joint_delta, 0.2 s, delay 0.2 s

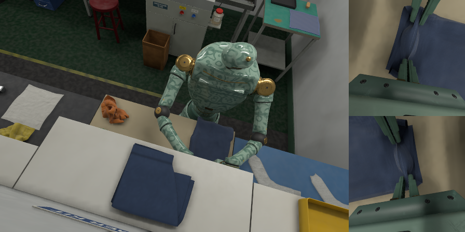R joints 75 13 -62 68 97 -95 -22, 615 -25 39, 10 36 -93, 99 8 14, 11. L joints 62 17 -45 82 87 -108 -6, 600 85 32, 17 -31 -94, -98 -15 -13, 2. Torso joints 253. Base. Camera 893 -179 1198, -46 -3 -89, -26 96 10

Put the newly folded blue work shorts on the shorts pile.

R500501500500500500500495 L500502500504501498505510 B500500500
